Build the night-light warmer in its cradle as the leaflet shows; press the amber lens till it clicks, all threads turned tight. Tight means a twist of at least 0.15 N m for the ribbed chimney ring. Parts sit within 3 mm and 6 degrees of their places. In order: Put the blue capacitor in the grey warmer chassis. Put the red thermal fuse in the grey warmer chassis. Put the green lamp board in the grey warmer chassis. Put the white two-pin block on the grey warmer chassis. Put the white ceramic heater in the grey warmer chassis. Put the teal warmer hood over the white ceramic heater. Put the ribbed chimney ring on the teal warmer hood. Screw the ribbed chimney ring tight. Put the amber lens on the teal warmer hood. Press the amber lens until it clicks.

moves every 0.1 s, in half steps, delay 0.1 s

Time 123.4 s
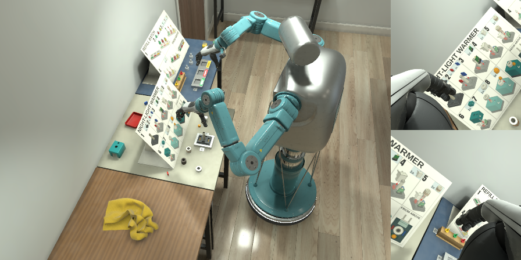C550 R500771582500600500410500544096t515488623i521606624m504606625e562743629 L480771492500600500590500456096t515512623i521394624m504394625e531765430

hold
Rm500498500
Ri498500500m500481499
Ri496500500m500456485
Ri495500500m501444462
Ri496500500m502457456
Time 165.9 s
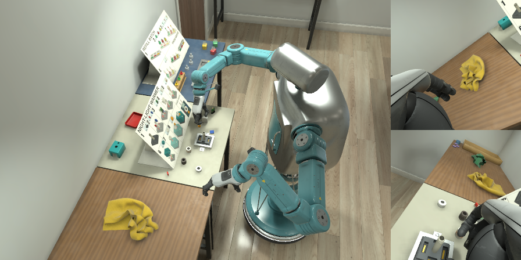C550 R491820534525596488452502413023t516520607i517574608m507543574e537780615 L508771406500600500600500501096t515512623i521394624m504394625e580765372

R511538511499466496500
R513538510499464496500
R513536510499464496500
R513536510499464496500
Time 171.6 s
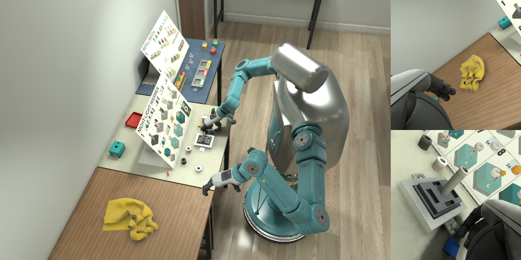C550 R501851541500600500400500492019t516523606i517570608m506543575e551806612 L508771406500600500600500501096t515512623i521394624m504394625e580766372

hold
Rt501505500i501495500
hold
Ri501495500
Ri500495500
Rt500502500i500495500
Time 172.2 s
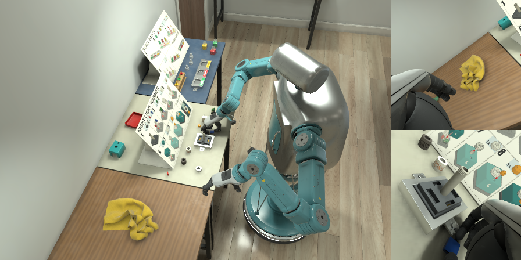C550 R501852541500600500400500492013t517527606i518566608m506543575e551806612 L508771406500600500600500501096t515512623i521394624m504394625e580766372

Rt500502500i500495500
Rt500503500i500494499
Rt500500499i500498499
R500502500t501502499i501497498m500500498
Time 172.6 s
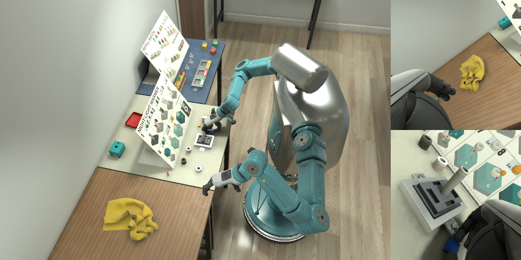C550 R501851541500600500400500492009t517529607i518561609m506543574e551806612 L508771406500600500600500501096t515512623i521394624m504394625e580766372

Rm500500497
Rt500504499i501495498m500500497
R500502500m500500497
Rm500500497
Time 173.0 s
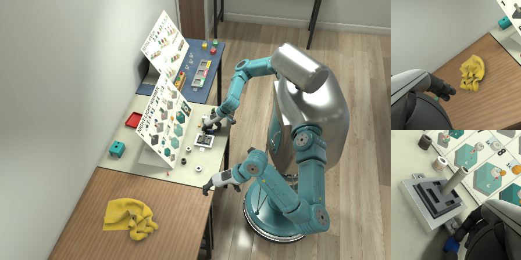C550 R501851541500600500400500492008t518529607i518562608m506543572e551806612 L508771406500600500600500501096t515512623i521394624m504394625e580766372

hold
Rm500500497
hold
Rm500500497
R500502500
hold
Rm500501498
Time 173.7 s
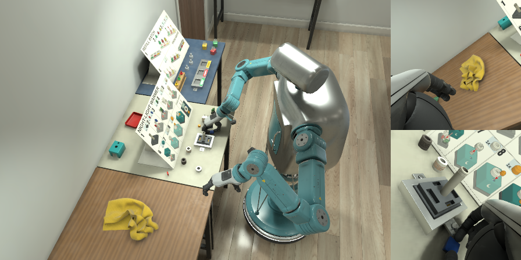C550 R501851541500600500400500492008t518530607i518562609m506543566e551806612 L508771406500600500600500501096t515512623i521394624m504394625e580766372

hold
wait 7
R500494500
R500490500
R500486500
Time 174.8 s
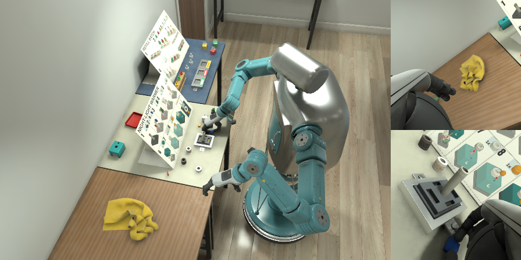C550 R501851541501600500400501492008t518530607i518562609m506544564e551806612 L508771406500600500600500501096t515512623i521394624m504394625e580766372

R500486500
hold
hold
hold
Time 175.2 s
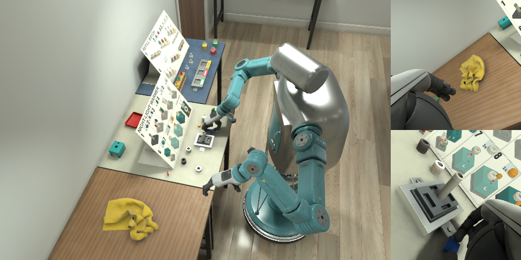C550 R501849541500600500400500492008t518530607i518562609m506544564e550805612 L508771406500600500600500501096t515512623i521394624m504394625e580766372

R511498500500508500500
R527498498500516500500
R534498497500518500500
R535500498501520501500
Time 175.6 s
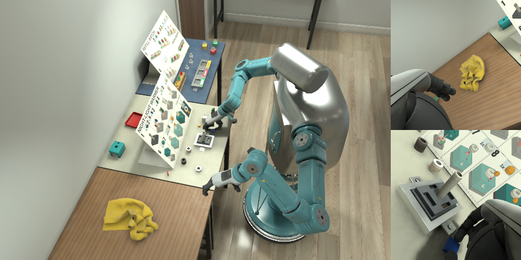C550 R503848541500600500400500498008t518530607i518562609m506544564e551806611 L508771406500600500600500501096t515512623i521394624m504394625e580766372

R534500500503520500500
R533500498501518499500
R528504497500514500500
R524510498500508500500
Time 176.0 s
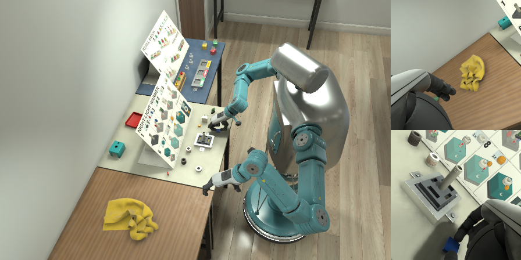C550 R510848540500600500401500512008t518530607i518562609m506544564e552810608 L508771406500600500600500501096t515512623i521394624m504394625e580766372

R516512498
R506512500
R500510500
R499506501
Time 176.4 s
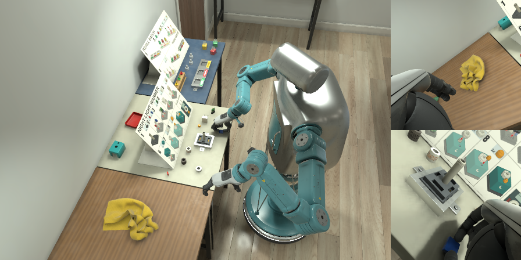C550 R514850540500600500401500515008t518530607i518562609m506544564e554812607 L508771406500600500600500501096t515512623i521394624m504394625e580766372

hold
R500502500
hold
hold
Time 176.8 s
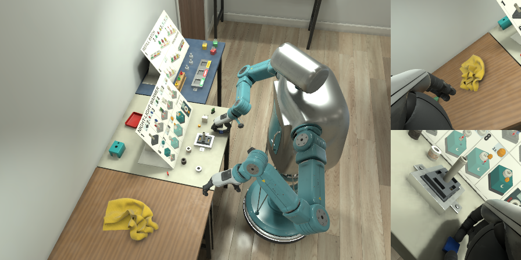C550 R514851540500600500401500515008t518530607i518562609m506544564e554812607 L508771406500600500600500501096t515512623i521394624m504394625e580766372

hold
Rt500501499i500497499
Rt499500500i500499500
Rt500499500i500501500
Rt500498500i500502500
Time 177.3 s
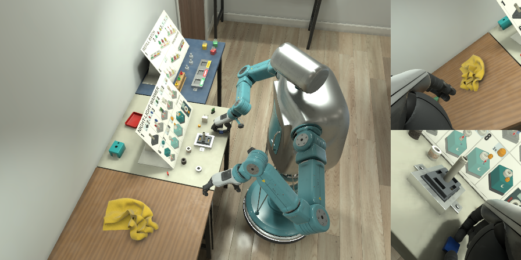C550 R514851540500600500401500515008t518530607i518562609m506544564e555812607 L508771406500600500600500501096t515512623i521394624m504394625e580766372

Rt500497501i500503500
Rt500496500i500506499m500500502
Rt499493500i499508499m500499505
Rt499495499m500499507
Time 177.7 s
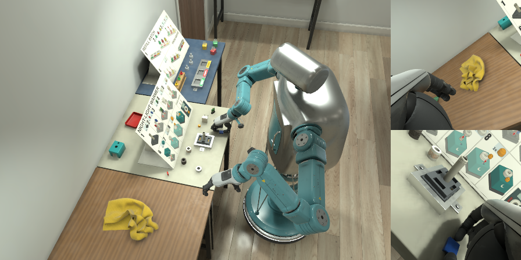C550 R514851540500600500401500515012t517527608i518564609m506544564e555812607 L508771406500600500600500501096t515512623i521394624m504394625e580766372

Rm500500506
Rt500500499m500500505
hold
Rm500500502
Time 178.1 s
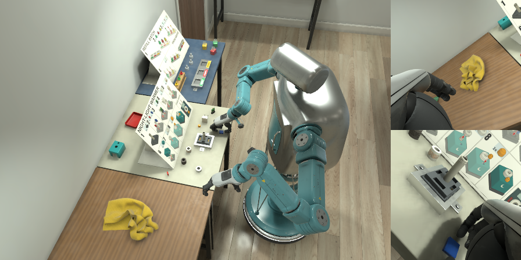C550 R514851540500600500401500515021t517522607i517572608m506543571e555812607 L508771406500600500600500501096t515512623i521394624m504394625e580766372

hold
hold
R500482500t500498500i500502500e490490502
R499466501499498499500
R490472499496486496500
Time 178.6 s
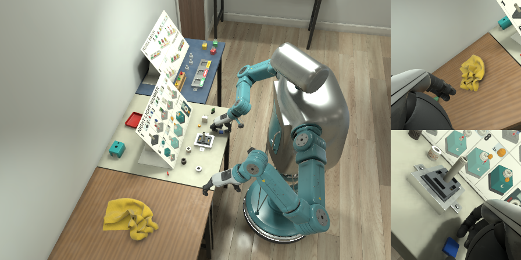C550 R514850540500600500401500515021t517522606i517572608m506543574e554812607 L508771406500600500600500501096t515512623i521394624m504394625e580766372

R483488497494472492500
R479496499490464490500
R479494499489464492500
R483494500487464493500
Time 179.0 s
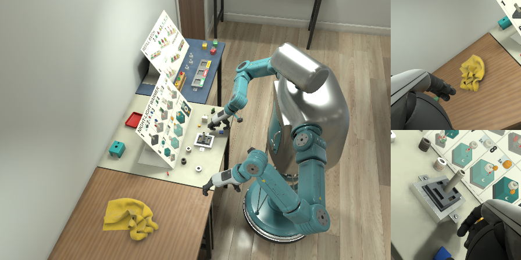C550 R511846540505600497400505498023t517520606i517574608m506543574e553807612 L508771406500600500600500501096t515512623i521394624m504394625e580765372

R487494499487464496500
R489492500487464496500
R489492500486466494500
R490490502486466494500
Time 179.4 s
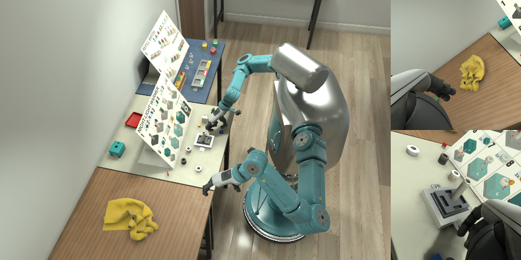C550 R508845539510599491404508475023t517520606i517574608m506543574e554801619 L508771406500600500600500501096t515512623i521394624m504394625e580765372

R493490501486466494500
R496490501486464492500
R494490503486464492500
R497492503486466492500
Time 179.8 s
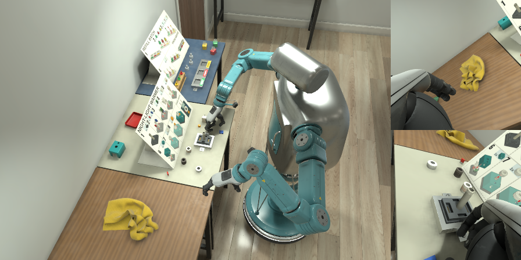C550 R507843539518597485413508451023t517520606i517574608m506543574e555795623 L508771406500600500600500501096t515512623i521394624m504394625e580765372

R497492503486466492500
R500492503487466490500
R501492501487466490500e483492495
R501496501487464490500
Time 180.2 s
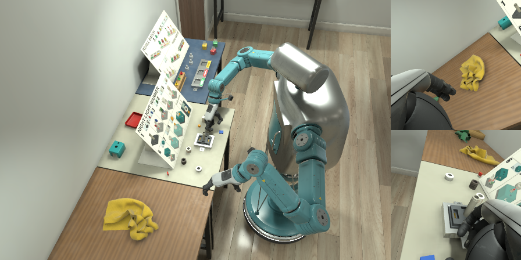C550 R507841540529594481431507428023t517520606i517574608m506543574e553793623 L508771406500600500600500501096t515512623i521394624m504394625e580765372

R501500501489464489500
R503504500489466489500
R501506501490466487500
R500508500490466487500
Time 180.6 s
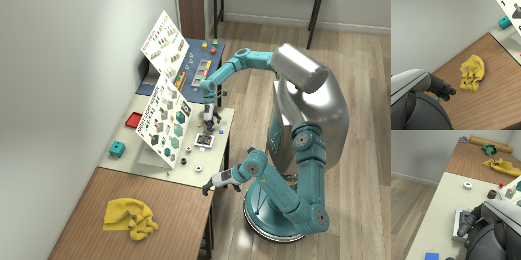C550 R508840540541589482452504412023t517520606i517574608m506543574e549794620 L508771406500600500600500501096t515512623i521394624m504394625e580766373

R499508499491466486500
R499510499491466486500
R499508499493468485500
R499504499496478490500
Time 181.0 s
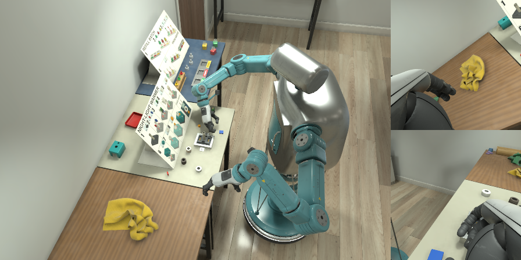C550 R508842540552584487473502404023t517520606i517574608m506543574e543797611 L508771406500600500600500501096t515512623i521394624m504394625e580766373

hold
hold
hold
R508514500501498501500t500501500i500499499
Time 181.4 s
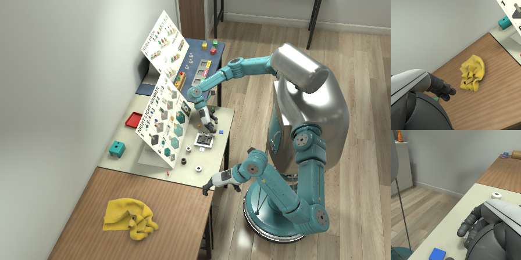C550 R508842540558581491485500401023t517520606i517574608m506543574e540797607 L508771406500600500600500501096t515512623i521394624m504394625e580766373

R516528498501494501500t500503500i500497499m500500499
R521534498t500502500m500500501
R518528498i500499500m501500500
R516522498t500503499i500497499m500500498
